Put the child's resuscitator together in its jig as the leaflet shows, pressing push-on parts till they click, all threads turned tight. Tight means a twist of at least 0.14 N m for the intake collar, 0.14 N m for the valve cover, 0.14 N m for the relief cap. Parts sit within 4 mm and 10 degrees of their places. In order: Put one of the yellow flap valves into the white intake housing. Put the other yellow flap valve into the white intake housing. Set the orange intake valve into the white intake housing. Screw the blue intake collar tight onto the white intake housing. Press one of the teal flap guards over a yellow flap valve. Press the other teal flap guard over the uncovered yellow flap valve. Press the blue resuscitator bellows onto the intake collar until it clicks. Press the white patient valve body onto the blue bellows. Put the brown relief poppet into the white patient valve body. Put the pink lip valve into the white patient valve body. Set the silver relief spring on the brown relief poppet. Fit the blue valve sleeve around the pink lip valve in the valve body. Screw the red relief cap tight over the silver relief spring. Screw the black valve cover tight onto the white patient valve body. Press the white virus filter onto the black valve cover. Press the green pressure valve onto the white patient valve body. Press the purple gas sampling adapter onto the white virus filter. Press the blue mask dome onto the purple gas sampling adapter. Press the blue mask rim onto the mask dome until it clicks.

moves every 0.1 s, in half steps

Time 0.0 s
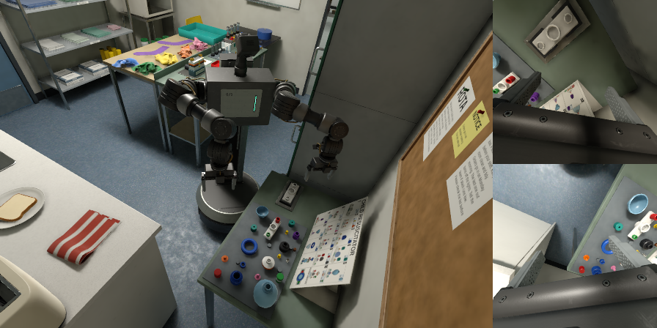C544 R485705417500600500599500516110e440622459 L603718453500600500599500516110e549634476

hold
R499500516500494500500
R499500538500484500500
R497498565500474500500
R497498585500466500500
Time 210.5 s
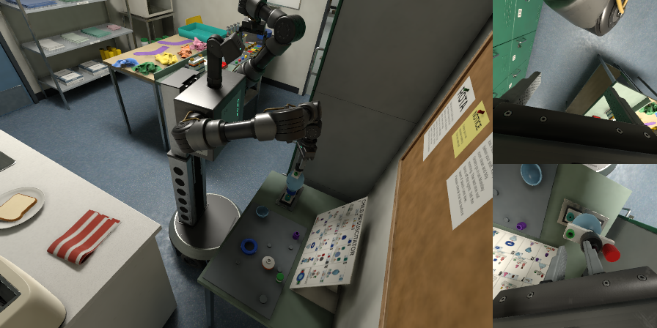C544 R577702455501600500488500599029e539613409 L513616583500599515403496525110e546573521

R462542400500498500506e474520407
R462548402e472526410
R463548407e469528415
R460548407e466530418
R462550405500498503500e463530421
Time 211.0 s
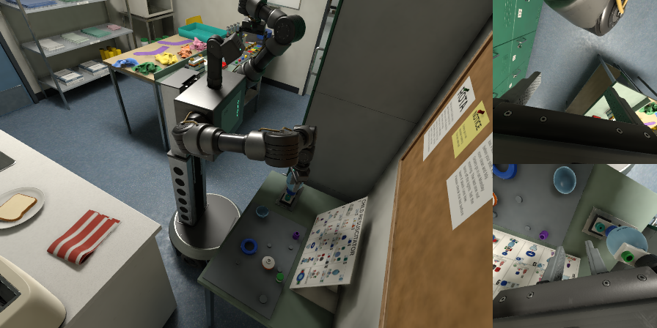C544 R568714430501600500487500599035e532620386 L513616582500599515403496525110e546573520

R463552404e460530426
R463552404500498500500
R462550405
R462548405
R460550404500498500500
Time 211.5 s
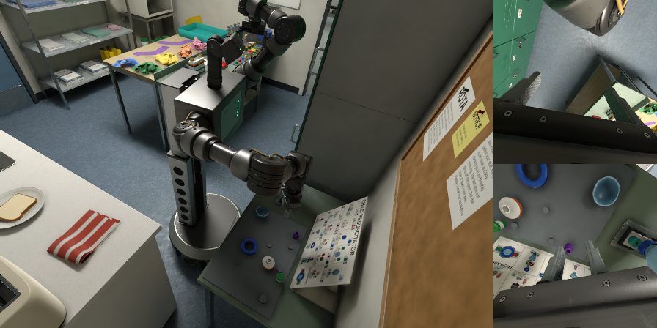C544 R558727405500600500486500599035e520628367 L513616582500599515403496525110e546573520

R462548405e445528445
R463550404e446524452
R465550405e441540449
R463550407500498500500e436552448
R462550408
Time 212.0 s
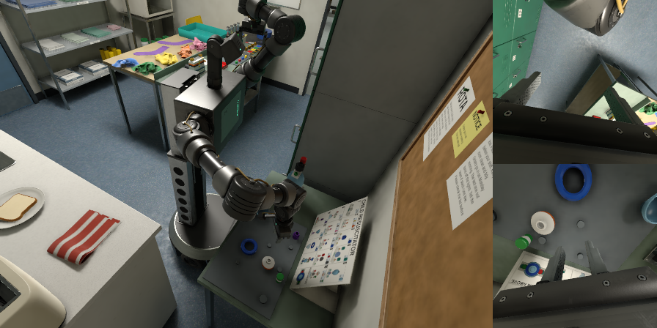C544 R549740381500600500484500599035e505638353 L513616582500599515403496525110e547573521

R465552411e445544465
R472550429e453548473 Le494502497
R483542455
R492530477
hold
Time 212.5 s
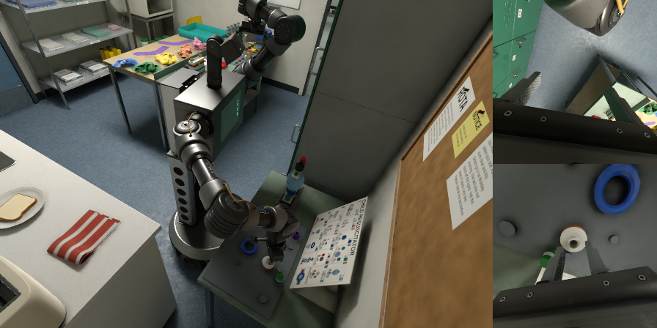C544 R543751365500600501484499599035e495648347 L513616582500599516403496525110e546573520

hold
hold
hold
R500512500
R500526500
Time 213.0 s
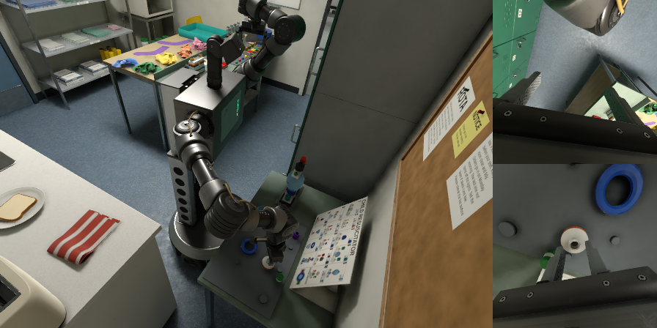C544 R543752365500600500484500599035e495649347 L513616582500599516403496525110e546573520

R500530500
R500524500
R500512500
hold
hold
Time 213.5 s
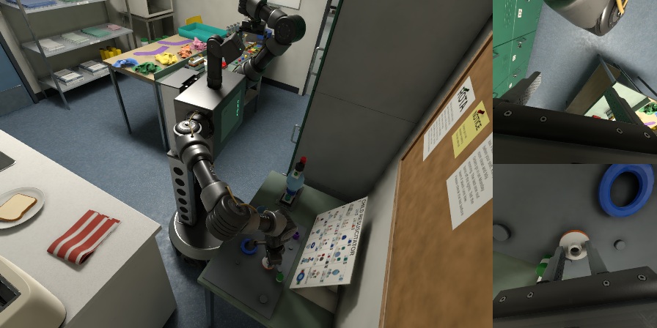C544 R543757365500600500484500599035e496652347 L513616582500599516403496525110e546573520

R500500500500500500465
R500500500
hold
hold
hold
hold
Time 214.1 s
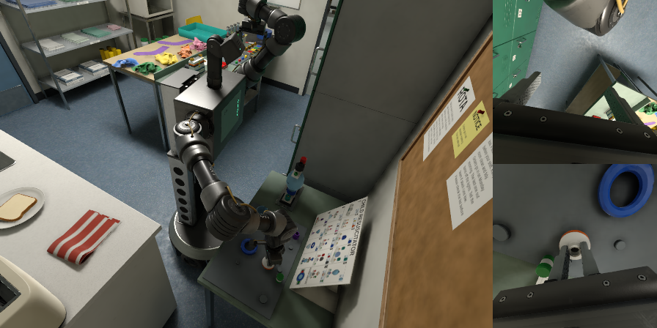C544 R543757365500600500484500599020e496652347 L513616582500599516403496525110e546573520

R500488503
R503466506
R511446525499498499500
R523436557500494500500
R531434582499490501500e550458527
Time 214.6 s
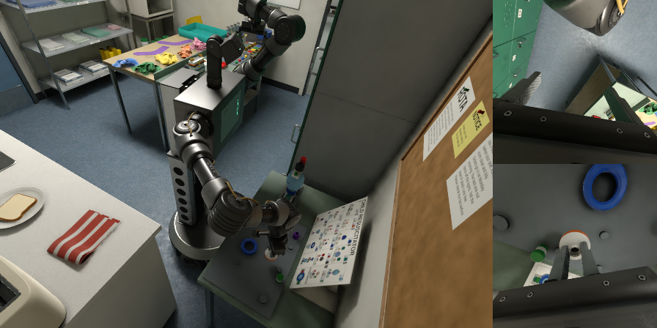C544 R546746372501600500481500598020e497647348 L513616582500599516403496525110e547573520

R535436592499484501500e558456535 Le499500501
R538438595500482500500e559456540
R537442596501482501500
R537440596501482501500
R537442596500482500500
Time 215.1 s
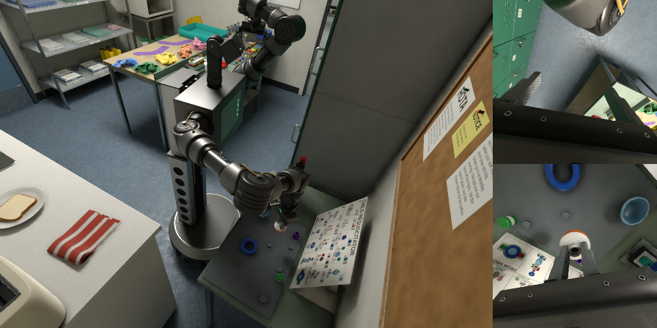C544 R555731397500600500466500594020e513636359 L513616582500599516403496525110e547573521

R537442593500482500500
R538442595500482500500
R537440596500480500500e554454571
R537440593500482500500e548440579
R537442593500482500500e542434585
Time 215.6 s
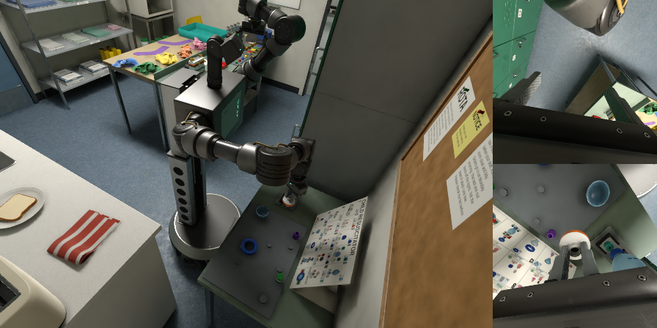C544 R565716421500600499451501587020e527625376 L513616582500599516403496525110e546573520

R537442596500482500500e538444583
R537440596500482500500e534456582
R538440595503482500500e530462583
R537442593501482501500e526462588
R538442595500482500500
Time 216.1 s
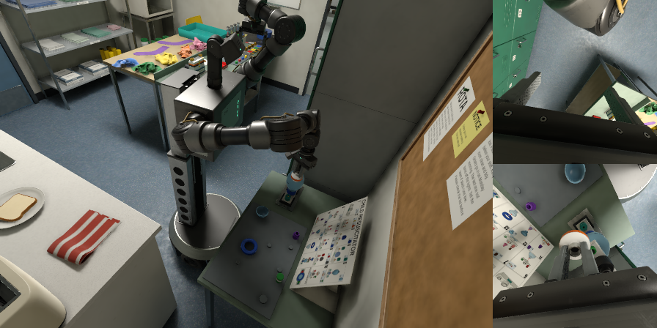C544 R574701446499600500438500578020e535613399 L513616582500599516403496525110e546573521

R535446595499482499500
R535450595501484499500
R530466578501488499500e504470586
R521492552e503480565
R511506525
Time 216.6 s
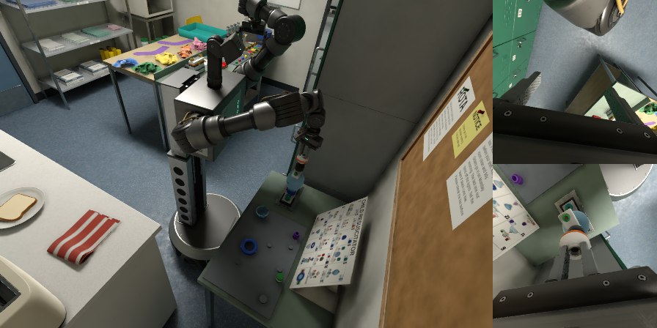C544 R581693465500600500430500572020e538606421 L513616583500599515403496525110e546573520

hold
R503502500
hold
R499500501
R499502501
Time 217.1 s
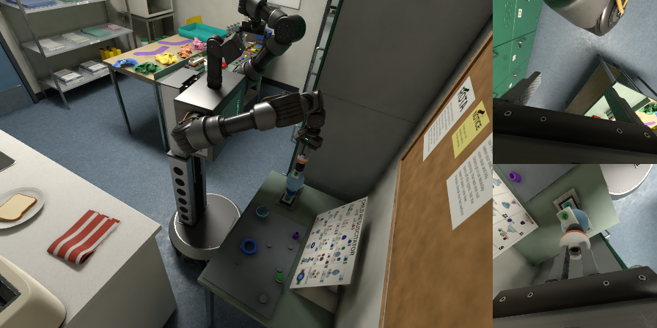C544 R582693465501600500430500572020e539606422 L513616582500599516403496525110e547573521

R500510500
R499520499
R499526499
R500526500
R500522500
